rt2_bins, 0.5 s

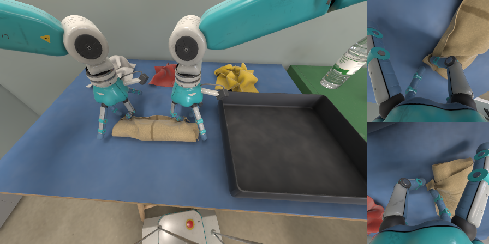R 427 -63 19, -1 1 -100, -32 95 1, 19, tips 0 -16 123, 96 0 108, 0 16 123, -97 0 108. L 460 129 19, 0 -1 -100, -52 -85 0, 18, tips 0 16 123, 96 0 108, 0 -16 123, -93 0 111. Base. Head -9 52. Camera 151 -11 343, 61 -9 -79, -15 -99 0

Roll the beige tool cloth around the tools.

0 132 126 144 128 128 128 216 128 128 128 128 128 128 128 128 128 128 128 128 133 129 142 128 128 128 217 128 128 128 128 128 128 128 128 128 128 128 128 128 128 128 128 128
